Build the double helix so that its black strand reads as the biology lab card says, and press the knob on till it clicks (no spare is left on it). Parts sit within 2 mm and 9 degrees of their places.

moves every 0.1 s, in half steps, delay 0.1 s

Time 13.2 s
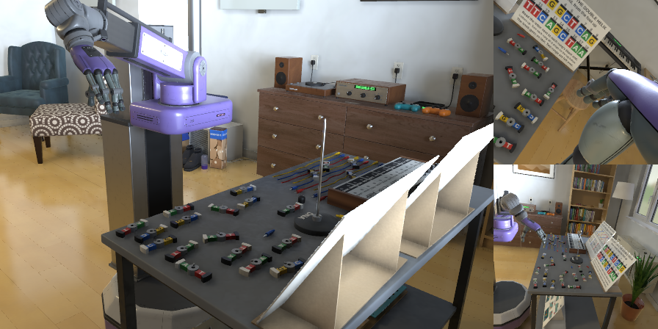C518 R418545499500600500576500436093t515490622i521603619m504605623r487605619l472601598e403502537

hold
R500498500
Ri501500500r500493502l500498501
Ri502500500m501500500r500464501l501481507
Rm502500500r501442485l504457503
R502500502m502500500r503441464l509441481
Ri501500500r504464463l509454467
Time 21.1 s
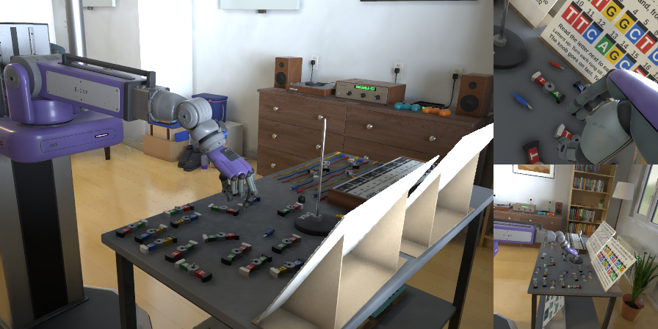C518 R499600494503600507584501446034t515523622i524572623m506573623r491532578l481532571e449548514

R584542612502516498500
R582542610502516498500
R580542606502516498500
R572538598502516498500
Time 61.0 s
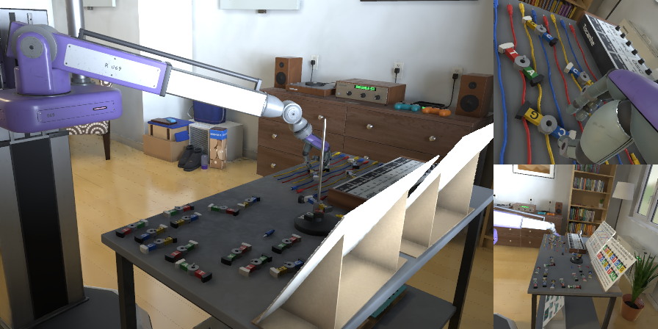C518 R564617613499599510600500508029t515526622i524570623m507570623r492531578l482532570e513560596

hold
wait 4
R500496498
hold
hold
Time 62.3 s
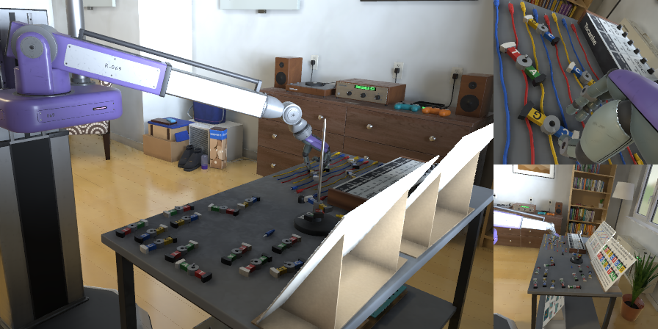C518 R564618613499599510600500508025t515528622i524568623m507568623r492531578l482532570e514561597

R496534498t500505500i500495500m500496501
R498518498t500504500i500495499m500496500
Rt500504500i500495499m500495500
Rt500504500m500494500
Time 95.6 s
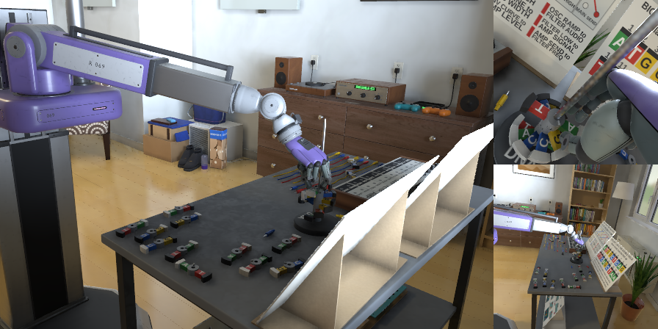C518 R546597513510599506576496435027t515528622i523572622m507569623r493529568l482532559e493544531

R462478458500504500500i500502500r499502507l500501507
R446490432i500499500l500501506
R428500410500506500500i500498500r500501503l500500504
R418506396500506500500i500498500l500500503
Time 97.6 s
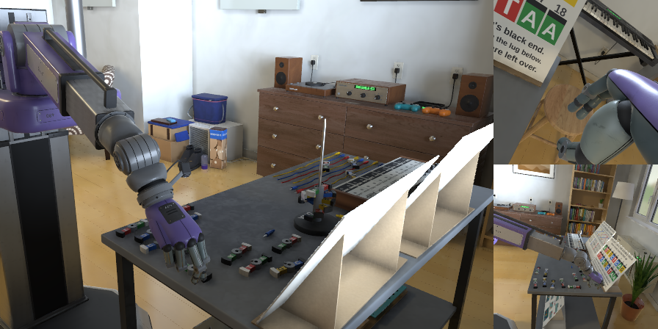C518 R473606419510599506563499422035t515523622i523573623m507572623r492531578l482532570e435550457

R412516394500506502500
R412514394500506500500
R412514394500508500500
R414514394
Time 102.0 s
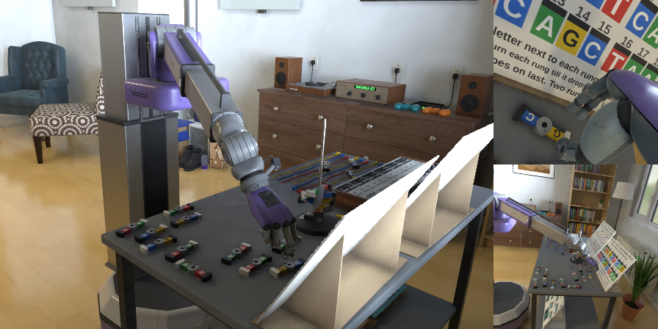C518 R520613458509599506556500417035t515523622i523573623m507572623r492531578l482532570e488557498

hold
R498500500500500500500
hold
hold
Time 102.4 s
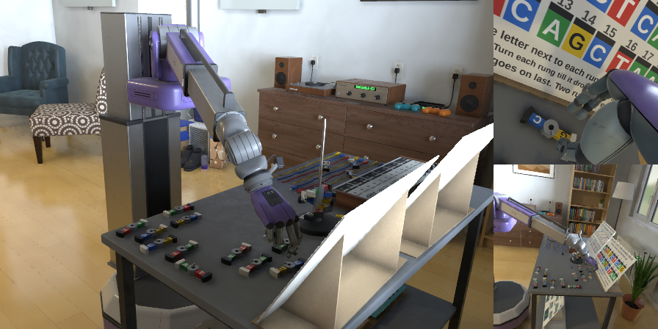C518 R521613459509599506556500417035t515523622i523573623m507572623r492531578l482532570e490557500

hold
R496518498500502500500t500502500i500499500m500498500
R492538494t500504500i500497500m500496500
R494550494500502500500m500496500
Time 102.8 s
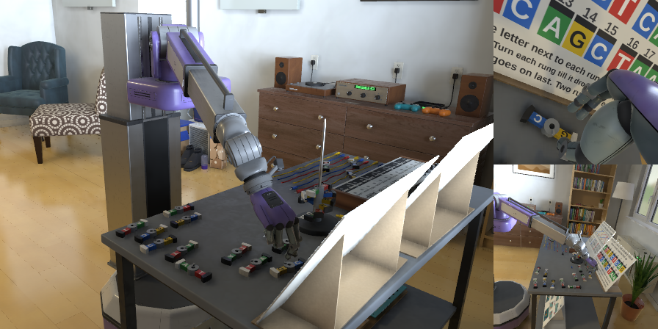C518 R521615459509599506556500417033t515524622i523573623m507571623r492531578l482532570e490558500

R496546496t500504500m500496500
R498536500t500503500i500498500m500496500
R498524502t500503500i501498500m500496500
Rt499503500m500496500
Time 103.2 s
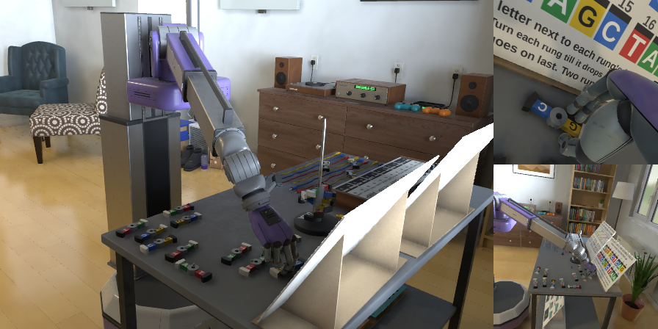C518 R521624458509599506555500417024t516528622i523569623m507565623r492531578l482532570e490566499

Rt499503500i500498500m500496500
Rt500504500i500498500m500496500
Rt500504500i500498500m500496500
Rt500504500i500498500m500496500
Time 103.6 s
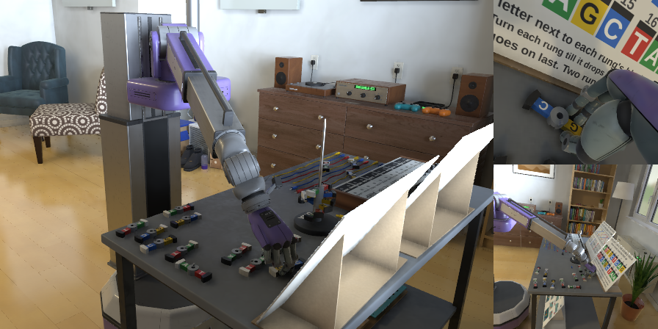C518 R520625458509599506555500417017t515532622i524567623m507561623r492531578l482532570e490567499

Rt500504500i500497500m500496500
Rt500499500m499500500
Ri500497500
Ri500497500m500501500
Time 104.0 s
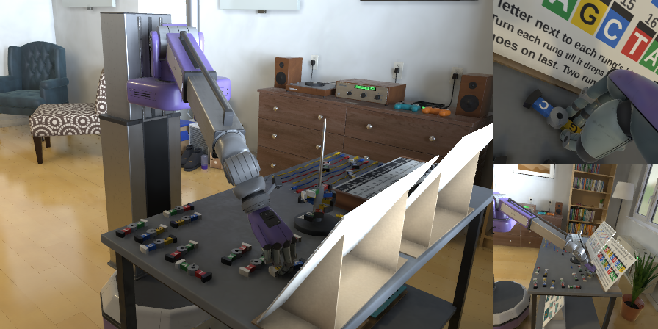C518 R520625458509599506555500417014t515533622i524564623m506559623r492531578l482532570e490567499

R500500500i500497500
Ri500497500
Ri500496499
Ri500495499
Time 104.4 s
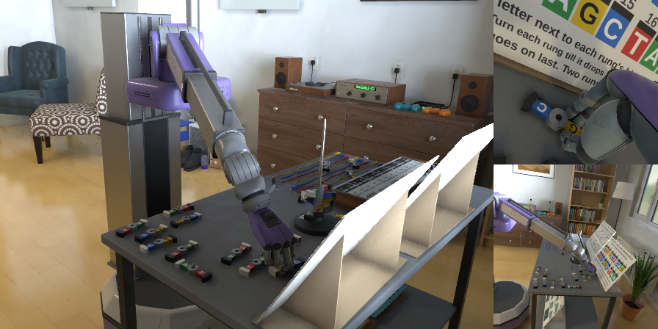C518 R521625458509599506555500417013t515532622i524561623m506559623r492531578l482532570e490568499

R500496502t500501500i500501500
R500490502t501508498i499500500m500497499r500500498
R500478502t502515495i499496499m499493497r500499496l501500497
R498462500t502518493i498491498m499491496l501499496
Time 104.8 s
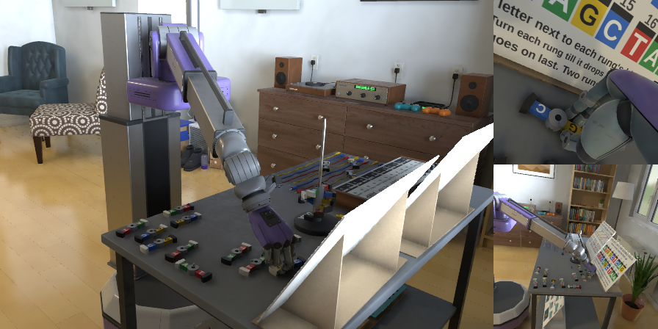C518 R521624458509599506555500417011t515534622i524561623m507559623r492531578l482532570e490567499

R500444510500494500500t501516494r500499496l502499496
R504426528500484498500i499491497m499490496r500499496l501499496
R510410550500474498500i499492498r500499496l501500496
R512396562500466498500t502516494r500499496l501499496
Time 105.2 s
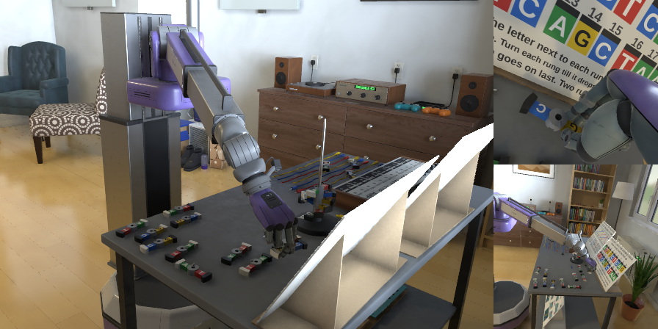C518 R521612461509599507561500421008t515535621i523558622m506558623r492530573l483531564e489559500

R514390568500462498500i499493498r500499496l501500496
R514386570500462498500m500491496r500499496
R514384572500462498500t501517493r500499496l500500498
R514384572500464498500r500499496l500500498
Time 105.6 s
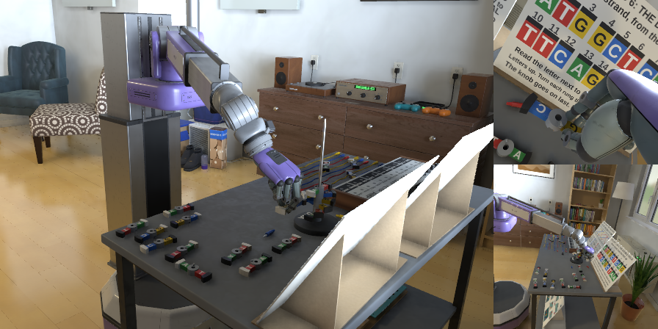C518 R524591474508599508578499437008t515535622i523558622m506558623r492529568l484531559e488541507

R516384572502464498500
R520384574502464498500
R524388574502464498500r500501498l500501500
R530390574502464498500
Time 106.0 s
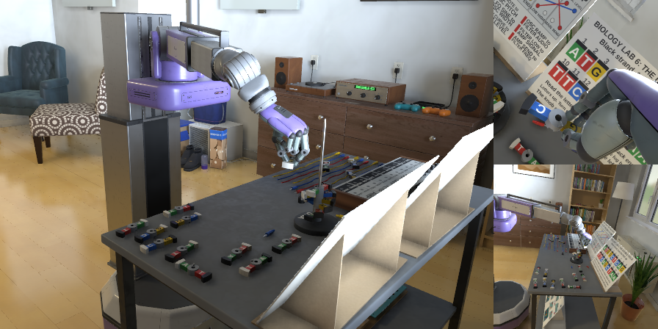C518 R527569488507599509590498458008t515535621i523558622m506558623r492528566l483530557e488522515

R540396574502466498500
R556402576502466498500r500500497
R566422572502470498500
R574446564502476498500
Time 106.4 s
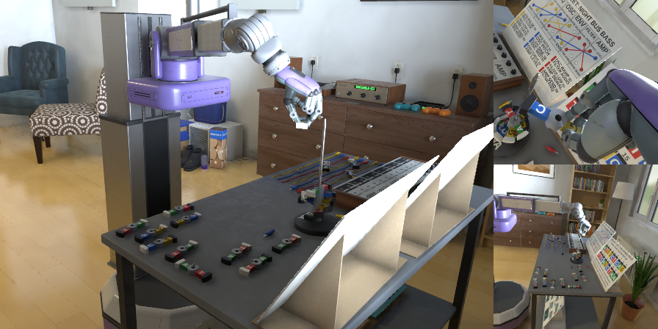C518 R536550503505599510598497479008t515535621i523558622m506558623r492529564l483531557e493505522

R568470548502484498500
R554486532502490498500
R534496518
R516498510
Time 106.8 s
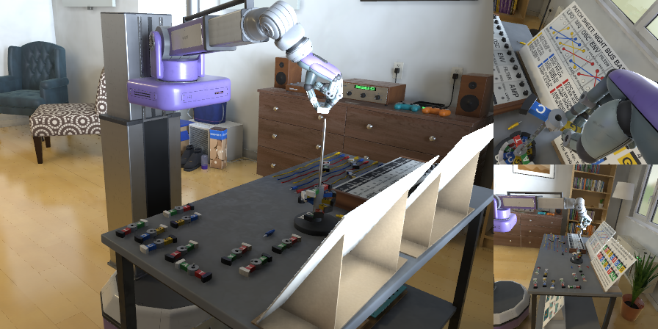C518 R548545512505599512599497489008t515535621i523558622m506558623r492528564l483531556e504499527

hold
hold
hold
R500516498502502498500
R502534494502504496500
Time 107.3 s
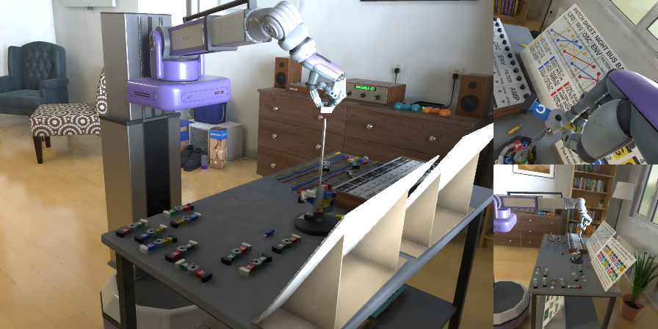C518 R549545512505599512599496489008t515535621i523558622m506558623r492528564l483531556e506499527

R502540496502504496500
R500530498
R498520502t500516493i499494498m499490495
R498512502
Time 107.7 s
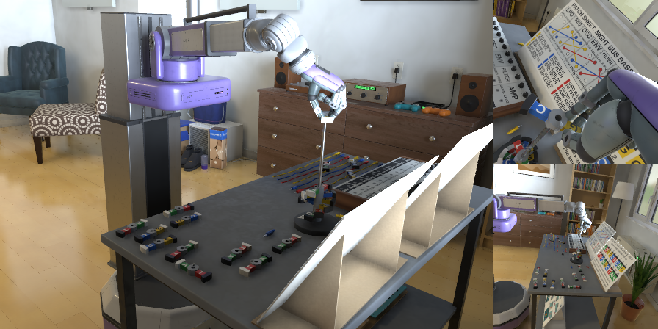C518 R550551511507599513599494487008t515535621i523558622m506558623r492528564l483531556e506506527

R498506502
hold
R498500502
R498502502
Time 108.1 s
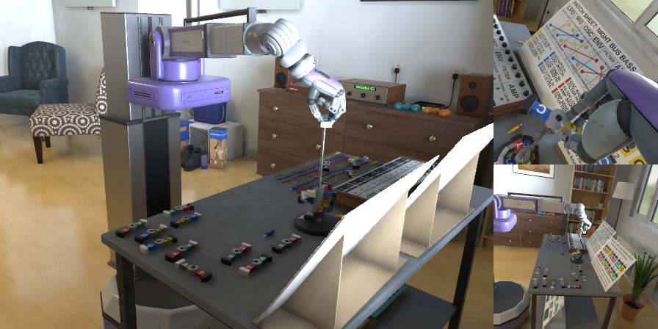C518 R550553512507599513599494487008t514534621i523558622m505558623r492528564l483531556e506507527

R498502502
R498504500
hold
hold
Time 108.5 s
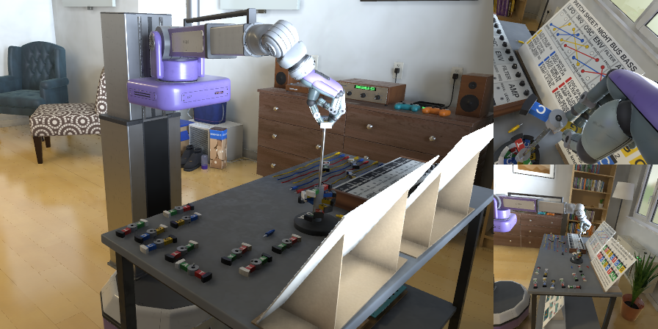C518 R550554512507599513599494487008t514534621i523558622m505558622r492528564l483531556e506508527

R498498502
hold
hold
R498522500
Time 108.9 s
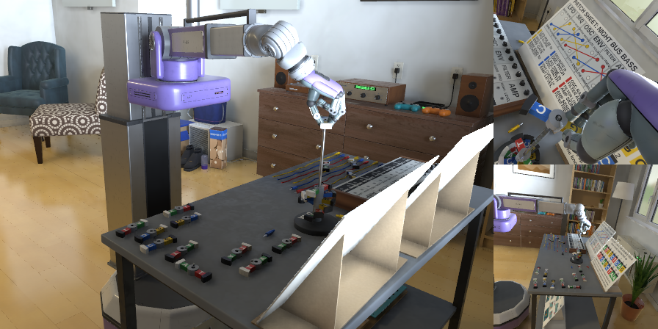C518 R550554512507599513599494487008t514534621i523558622m505558622r492528564l483531556e506508527

R498548500
R498580500
R498600502t500514495i500496499m500491496
R498616502
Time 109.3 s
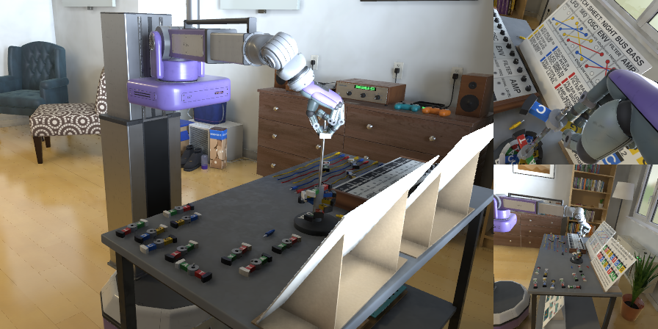C518 R550563512507599513599494487008t514534621i523558622m505558622r492528564l483531556e506516527

R500618500t501516494i500495498
R498606500m500490495
R498588502
R498562502
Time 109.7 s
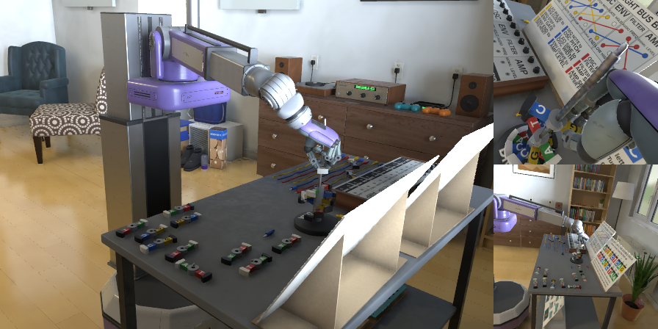C518 R550586512507599514599494487008t514534621i523558622m506558623r492528564l483531556e506535527

R500540502
R498522502
R498512502t500511497i500498500m499492497
hold
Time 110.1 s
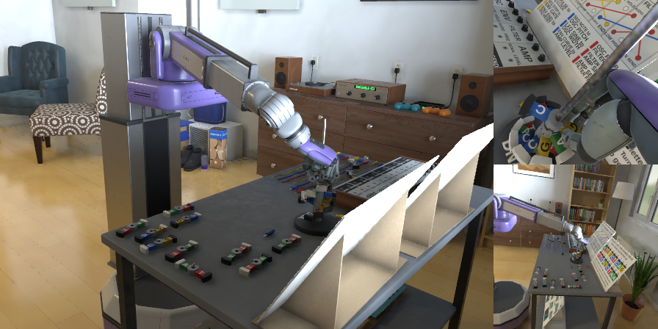C518 R550596512507599513599494487008t514535621i523558621m507558623r492528564l483531556e506543527

hold
Ri499496499
hold
hold
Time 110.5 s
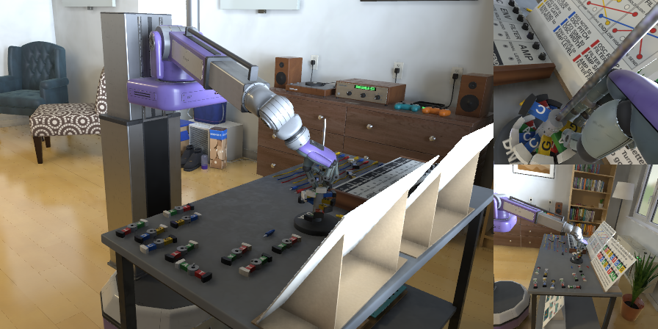C518 R550596512507599513599494487009t514535622i523559622m506558623r492528564l483531556e506544527

Rt500505498i500498499m500496498r500500499
R498496500t500501500i501500500m500501500r500500501l499500500
Rt500499500i500501500r499500500l500500499
Rr500500499l501500500
Rt500499500i500501501m500501500r500500499l501500500
